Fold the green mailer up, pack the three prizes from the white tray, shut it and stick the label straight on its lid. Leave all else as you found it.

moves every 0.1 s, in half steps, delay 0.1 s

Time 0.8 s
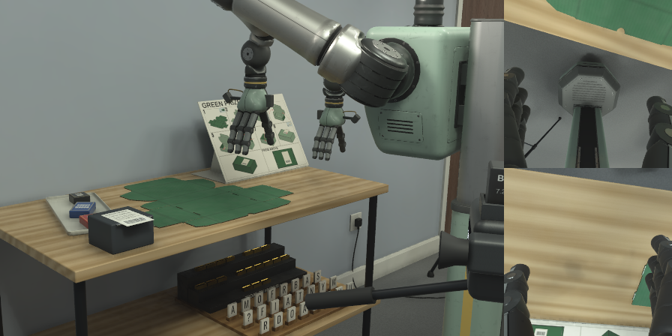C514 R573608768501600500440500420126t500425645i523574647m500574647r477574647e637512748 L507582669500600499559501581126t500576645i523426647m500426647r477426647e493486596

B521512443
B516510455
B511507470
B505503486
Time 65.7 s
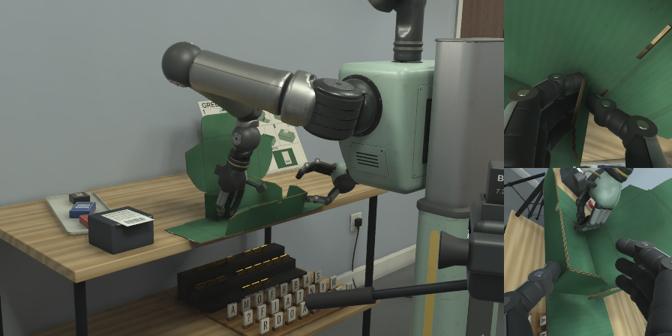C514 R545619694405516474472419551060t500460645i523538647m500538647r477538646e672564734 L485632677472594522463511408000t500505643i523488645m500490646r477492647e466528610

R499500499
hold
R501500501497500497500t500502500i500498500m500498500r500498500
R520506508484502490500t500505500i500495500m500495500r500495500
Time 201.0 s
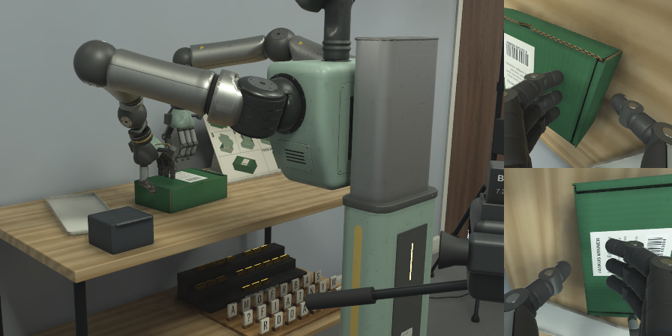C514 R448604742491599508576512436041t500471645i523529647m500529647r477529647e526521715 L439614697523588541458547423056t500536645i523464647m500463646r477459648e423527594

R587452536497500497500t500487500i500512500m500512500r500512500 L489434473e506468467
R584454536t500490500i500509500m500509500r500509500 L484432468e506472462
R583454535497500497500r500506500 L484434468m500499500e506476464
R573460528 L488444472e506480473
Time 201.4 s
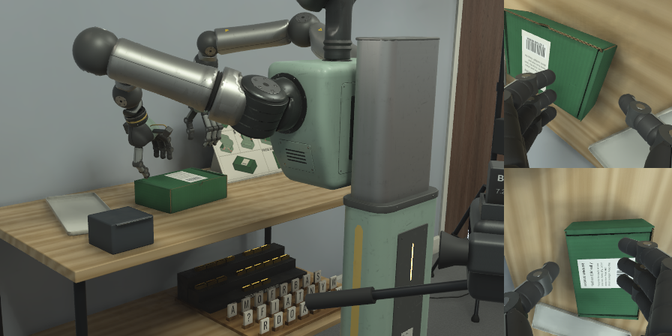C514 R466594750492599507576510436066t500458645i523541647m500541647r477541647e543510727 L436600691522588541458547422068t500544645i523457647m500458647r477457647e425520587

R556470523 L492456479500500500500e505486480
R531484513 L497476489e504492493
R513494504
hold
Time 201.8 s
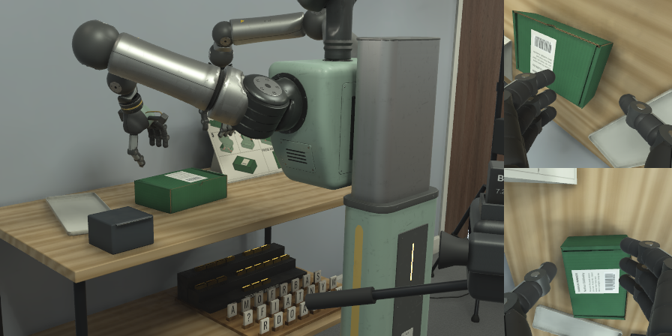C514 R476588754493600506576509436069t500456645i523542647m500542647r477543647e553505731 L434592687522588541458547422069t500544645i523457647m500457647r477457647e426517581

hold
hold
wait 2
R503498500 L503498497
hold
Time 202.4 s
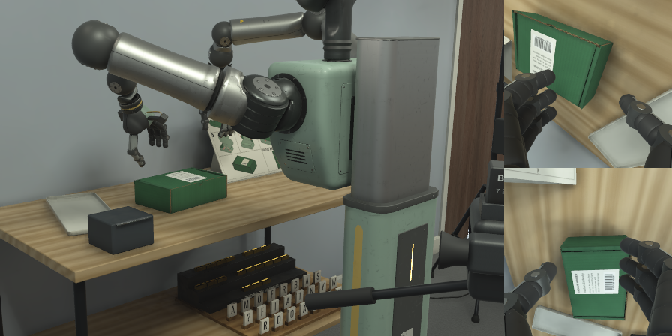C514 R476588754493600506576509436069t500456645i523542647m500542647r477543647e553505731 L434592687522588541458547422069t500544645i523457647m500457647r477457647e426517581

hold
hold
hold
hold
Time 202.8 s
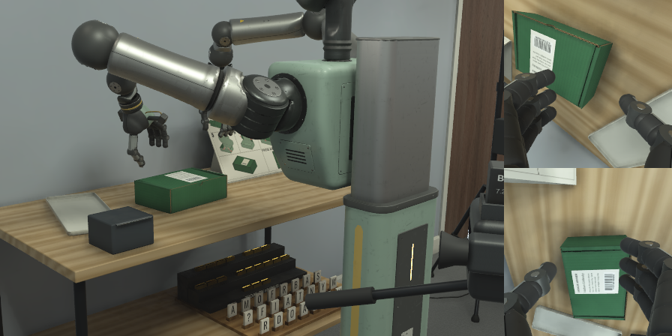C514 R476588754493600506576509436069t500456645i523542647m500542647r477543647e553505731 L434592687522588541458547422069t500544645i523457647m500457647r477457647e426517581

hold
hold
hold
hold
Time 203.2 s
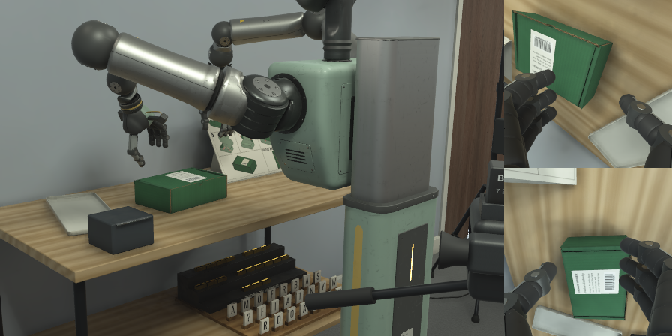C514 R476588754493600506576509436069t500456645i523542647m500542647r477543647e553505731 L434592687522588541458547422069t500544645i523457647m500457647r477457647e426517581

done
